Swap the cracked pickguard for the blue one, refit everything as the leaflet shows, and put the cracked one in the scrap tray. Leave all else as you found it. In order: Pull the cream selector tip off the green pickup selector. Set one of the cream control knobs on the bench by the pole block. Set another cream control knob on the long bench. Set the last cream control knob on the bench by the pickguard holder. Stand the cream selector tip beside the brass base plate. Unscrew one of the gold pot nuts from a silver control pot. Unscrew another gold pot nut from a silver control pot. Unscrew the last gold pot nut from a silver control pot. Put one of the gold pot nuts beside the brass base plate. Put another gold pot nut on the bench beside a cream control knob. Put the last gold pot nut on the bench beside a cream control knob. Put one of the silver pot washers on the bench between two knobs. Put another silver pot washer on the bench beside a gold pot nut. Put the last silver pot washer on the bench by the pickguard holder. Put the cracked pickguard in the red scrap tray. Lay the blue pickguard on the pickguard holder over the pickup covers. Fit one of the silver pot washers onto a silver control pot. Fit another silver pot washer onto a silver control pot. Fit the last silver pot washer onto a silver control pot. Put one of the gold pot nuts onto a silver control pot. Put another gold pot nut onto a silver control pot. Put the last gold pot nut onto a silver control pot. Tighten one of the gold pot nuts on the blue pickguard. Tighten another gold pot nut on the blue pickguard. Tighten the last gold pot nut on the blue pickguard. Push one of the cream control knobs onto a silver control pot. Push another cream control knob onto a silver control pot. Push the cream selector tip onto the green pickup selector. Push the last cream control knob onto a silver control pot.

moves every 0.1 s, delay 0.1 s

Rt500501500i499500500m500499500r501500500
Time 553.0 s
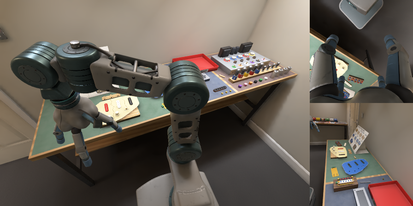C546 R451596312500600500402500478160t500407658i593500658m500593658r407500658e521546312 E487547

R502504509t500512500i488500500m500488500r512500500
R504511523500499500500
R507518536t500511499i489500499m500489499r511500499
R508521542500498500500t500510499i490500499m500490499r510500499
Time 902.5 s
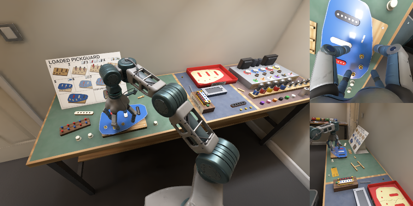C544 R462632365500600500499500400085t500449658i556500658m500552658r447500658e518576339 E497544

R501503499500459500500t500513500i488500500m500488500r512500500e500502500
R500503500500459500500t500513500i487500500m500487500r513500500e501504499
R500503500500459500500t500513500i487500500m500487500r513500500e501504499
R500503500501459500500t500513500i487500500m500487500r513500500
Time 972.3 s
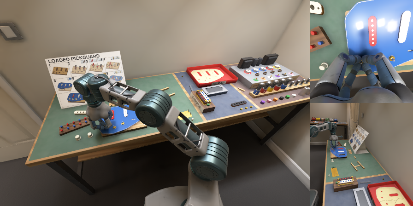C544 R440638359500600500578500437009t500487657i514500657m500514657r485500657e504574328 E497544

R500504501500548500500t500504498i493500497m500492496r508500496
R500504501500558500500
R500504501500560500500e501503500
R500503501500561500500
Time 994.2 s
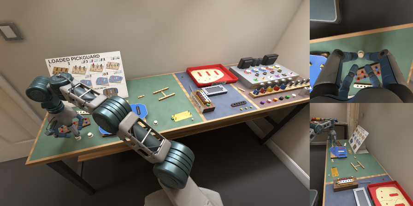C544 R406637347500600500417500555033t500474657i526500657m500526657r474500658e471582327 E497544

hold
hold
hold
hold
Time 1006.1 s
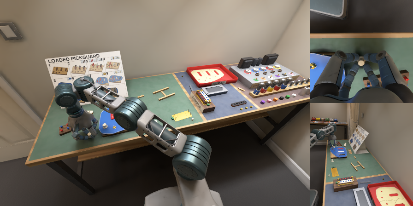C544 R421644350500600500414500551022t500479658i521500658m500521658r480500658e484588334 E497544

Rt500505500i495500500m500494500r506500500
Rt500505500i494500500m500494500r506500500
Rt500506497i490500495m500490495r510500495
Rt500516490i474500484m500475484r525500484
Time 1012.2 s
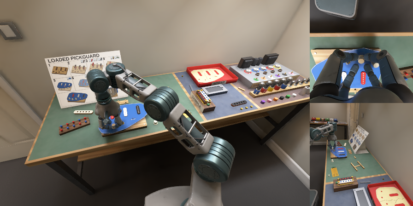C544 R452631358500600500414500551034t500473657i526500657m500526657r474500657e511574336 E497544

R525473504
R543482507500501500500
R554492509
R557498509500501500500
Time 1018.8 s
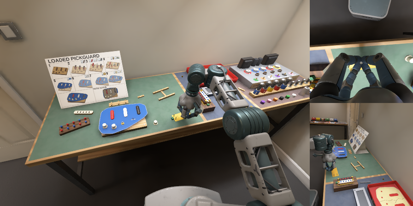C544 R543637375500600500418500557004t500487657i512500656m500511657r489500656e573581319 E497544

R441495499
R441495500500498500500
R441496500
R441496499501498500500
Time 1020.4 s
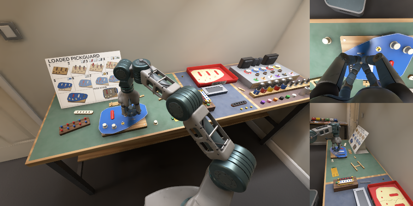C544 R474632375500600500414500551004t500487657i512500656m500511657r489500656e530576335 E497544

hold
hold
R501500499
R501501498
R501503497
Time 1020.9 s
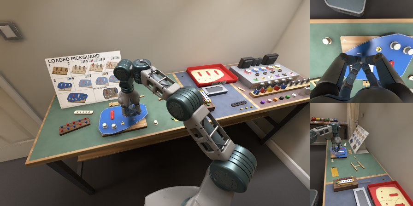C544 R474632374500600500414500551004t500487657i512500656m500511657r489500656e531576335 E497544

R501503496
R502503496
R502503496
R501504497
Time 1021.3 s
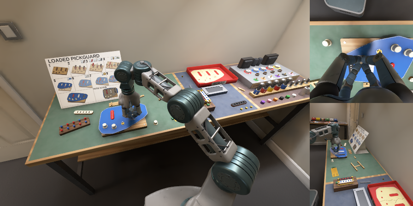C544 R475634373500600500414500551004t500487657i512500656m500511657r489500656e531577333 E497544

R500504499
R500504500
R500505500
R500505500
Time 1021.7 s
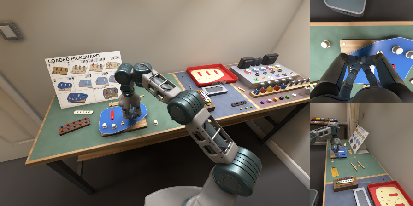C544 R475635372500600500414500551004t500487657i512500656m500511657r489500656e532579333 E497544

R500505500
R500500500
hold
hold
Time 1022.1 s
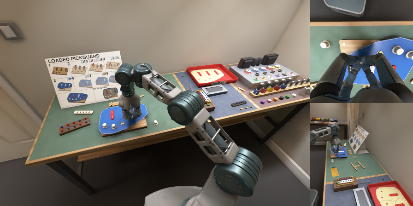C544 R475635372500600500414500551004t500488657i512500656m500511657r489500656e532579333 E497544

hold
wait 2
R500502500
R500504500t500516491i476500485m500475483r523500485
R500506500t500519489i472500481m500470479r528500481
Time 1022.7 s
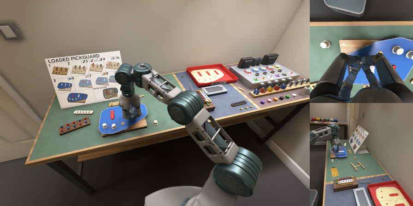C544 R475636372500600500414500551004t500488657i512500656m500511657r489500656e532580333 E497544

R500507500t500519488i471500480m500470478r528500480
R500508500
R500508500
R500507500
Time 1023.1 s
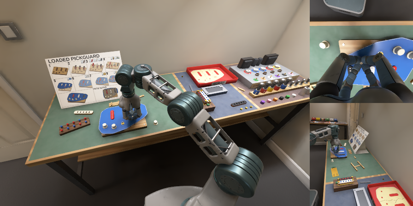C544 R475637372500600500414500551003t500488656i512500656m500510657r489500656e531582334 E497544

hold
R500505500
hold
Rt500514492i478500486m500477485r522500486
R500503500t500505498i492500496m500492496r508500496
R500501500t500499500i501500500m500501500r499500500
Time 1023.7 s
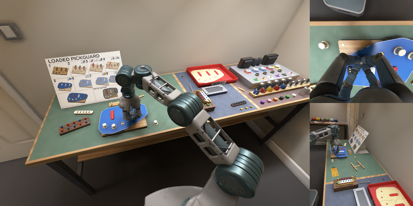C544 R475637372500600500414500551004t500488656i512500656m500511657r489500656e532581334 E497544

R500500500t500497500i503500500m500503500r497500500
R500499500t500495500i505500500m500505500r495500500
R500494500t500487500i513500500m500515500r486500500
R501487500
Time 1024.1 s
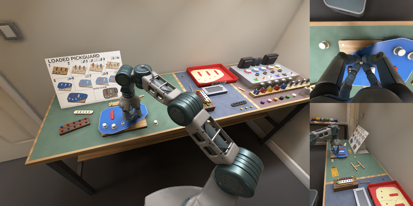C544 R475636372500600500414500551016t500481657i518500657m500517657r483500656e532580333 E497544

R502478500t500492501i509500501m500510501r491500501
R505472500m500504500
R521475498
R539482497
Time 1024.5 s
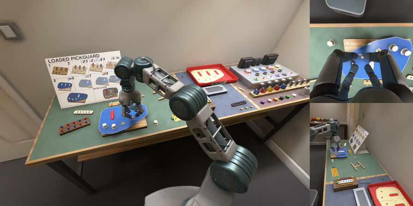C544 R479626372500600500414500551034t500473658i526500657m500527657r474500657e535570331 E497544

R551490496
R552500495
R547513495
R539525497
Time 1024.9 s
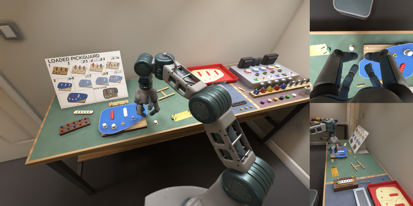C544 R500626370500600501414499551034t500473658i526500657m500527657r474500657e550570324 E497544

R523532498
R508531499
R500520500
hold
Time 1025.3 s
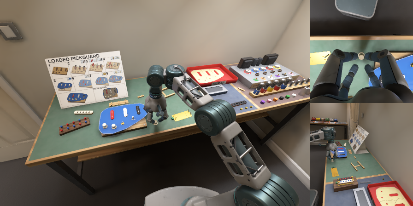C544 R506637369500600500414500551034t500473658i526500657m500527657r474500657e553581323 E497544

hold
hold
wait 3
R500506500
R501511499
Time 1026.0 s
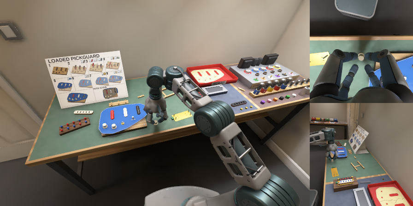C544 R506638370500600500414500551034t500473658i526500657m500527657r474500657e553582323 E497544

R501513499
R500512500
R500510500
R500507500
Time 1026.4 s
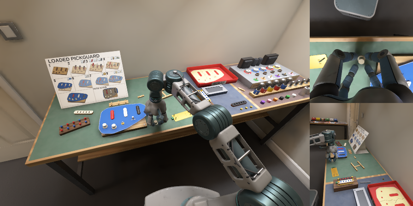C544 R507643369500600500414500551034t500473658i526500657m500527657r474500657e553587323 E497544

hold
hold
hold
Rt500505500i495500500m500496500r505500500
hold
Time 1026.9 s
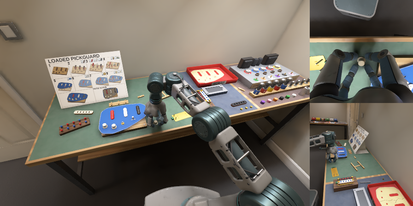C544 R506644369500600500414500551034t500473658i526500657m500527657r474500657e553588323 E497544

Rt500505500i495500500m500496500r505500500
Rt500505500i495500500m500496500r505500500
Rt500505500i495500500m500496500r505500500
Rt500505500i495500500m500496500r505500500
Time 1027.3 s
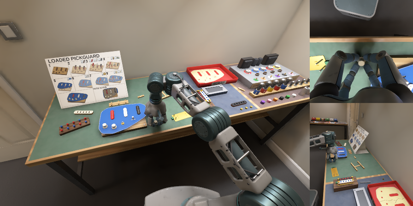C544 R506644369500600500414500551023t500480658i520500658m500522657r480500658e553588323 E497544

Rt500506500i495500500m500496500r505500500
Rt500503500i499500500m500496500r501500500
Rt500502499i498500499m500499500r502500499
Rt500511493i482500490m500484491r518500490
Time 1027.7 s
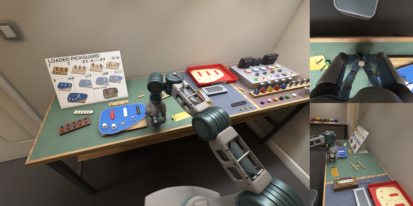C544 R506644369500600500414500551016t500484659i518500658m500519658r482500658e553588323 E497544

Rt500522486i467500478m500469479r533500478
Rt500528481i459500468m500460469r541500468
hold
Rm500462471
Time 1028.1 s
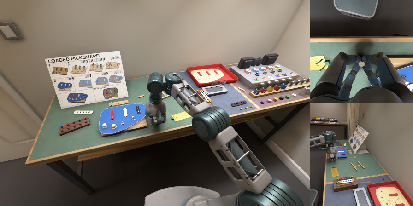C544 R506644369500600500414500551012t500486656i515500657m500517656r485500657e553588323 E497544

Rt500526483i461500470
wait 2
R500491500
R498482500
R489476499
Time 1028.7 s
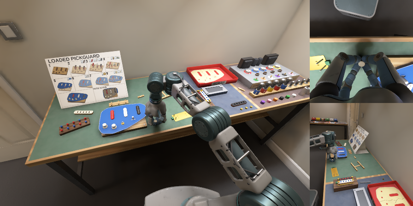C544 R506642369500600500414500551011t500486656i515500657m500517656r485500657e553584323 E497544

R478475498
R464481497
R454490497
R450495497
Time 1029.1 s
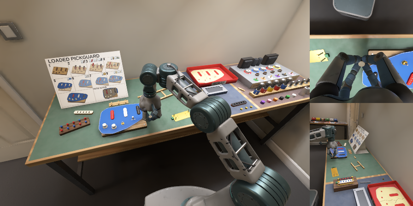C544 R495633369500600500414500551011t500486656i515500657m500517656r485500657e544576326 E497544

R450496497
R450495496
R451495496
R459496497
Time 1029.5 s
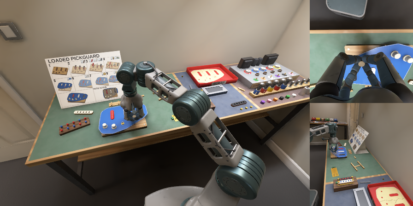C544 R473631367500600499414501551011t500486656i515500657m500517656r485500657e529574331 E497544

R468497498
R482498499
R494499499
hold
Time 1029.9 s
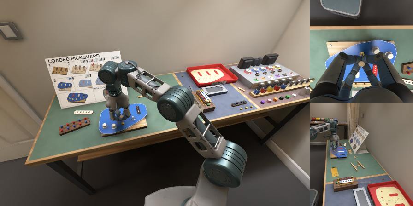C544 R462630367501600500414501551011t500486656i515500657m500517656r485500657e522574332 E497544

hold
hold
R500500500
hold
hold
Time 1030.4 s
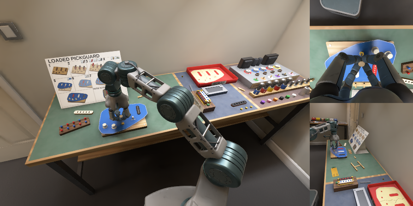C544 R462630367500600500414500551011t500486656i515500657m500517656r485500657e522574332 E497544

R500501499
R501502497
R501503496
R502503496
R501504496
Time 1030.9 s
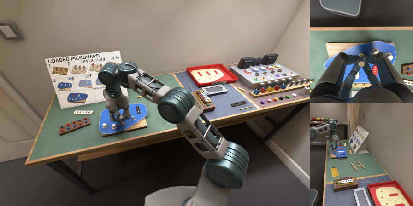C544 R462631365500600500414500551011t500486656i515500657m500517656r485500657e523575331 E497544

R501504497
R500505498
R500505499
R501505500
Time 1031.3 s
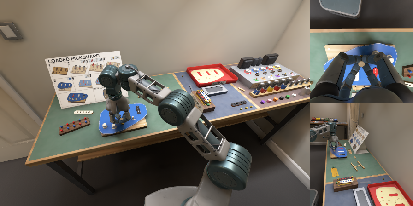C544 R462633364500600500414500551011t500486656i515500657m500517656r485500657e523577331 E497544

R501505500
R500506500
R500506500
R500505500
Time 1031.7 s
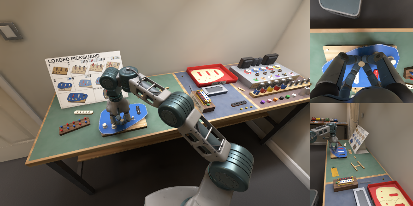C544 R462636364500600500414500551011t500486656i515500657m500517656r485500657e523580331 E497544

R500505500t500525484m500462470
R500505500
hold
hold
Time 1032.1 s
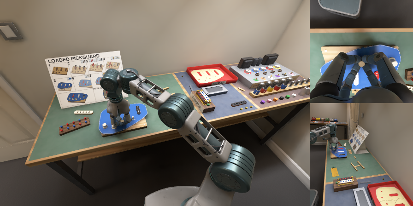C544 R462637364500600500414500551011t500486656i515500657m500517656r485500657e523581331 E497544

R500504500t500529479i456500462m500457463r544500461
R500506500t500536471i449500448m500450449r551500447
R500508500t500536470i449500445m500449447r552500445
R500509500m500449446
Rt500536471
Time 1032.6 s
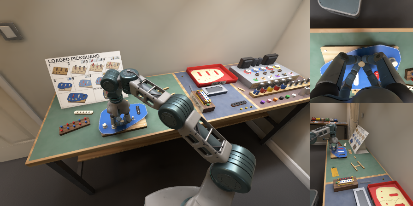C544 R462637364499600501414499551010t500487656i515500656m500516656r485500656e523582331 E497544

R500509500t500537469i449500446m500450448
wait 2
R500511500
R500512501
hold
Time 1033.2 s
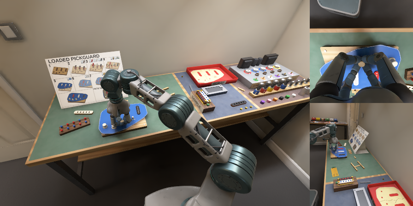C544 R462638365499600501414499551010t500487655i515500656m500516656r485500656e523582331 E497544

hold
R500505501t500521486i468500477m500469478r532500477
R500501500t500499500i501500500m500501500r501500500
R500499500t500498500i502500500m500502500r498500500
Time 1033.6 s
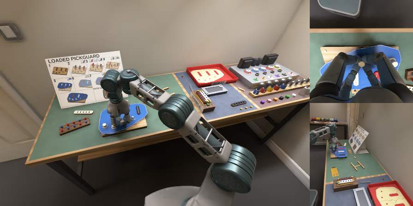C544 R462637364500600500414500551012t500486656i516500657m500517656r484500657e524581331 E497544

R500498500t500496500i504500500m500504500r496500500
R500493500t500490500i510500500m500510500r489500500
R500485500t500475500i524500499m500524500r475500499
R502476499t500479501i521500500m500519501r479500500
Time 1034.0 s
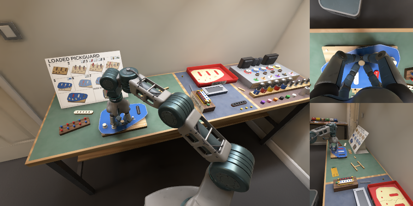C544 R462634364500600500414500551035t500474656i526500657m500528657r474500657e523578331 E497544

R505469497i513500501m500512501r487500500
R515462490i504500501
R526459483
R533459479
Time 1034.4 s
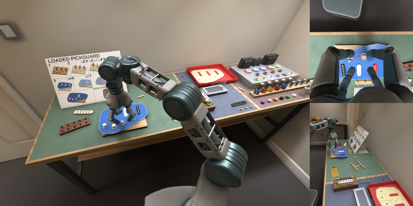C544 R469619360500600500414500551060t500460657i539500658m500540658r461500657e530563326 E497544

R533462479
R528470482
R523476486
R516484489e508483476
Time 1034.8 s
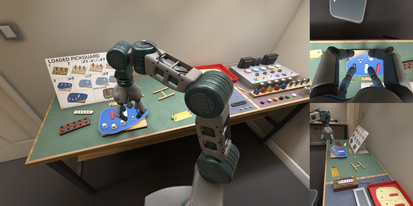C544 R481605352499600501414499551060t500460657i539500658m500540658r461500657e541549315 E497544

R507493493e501491484
hold
hold
hold
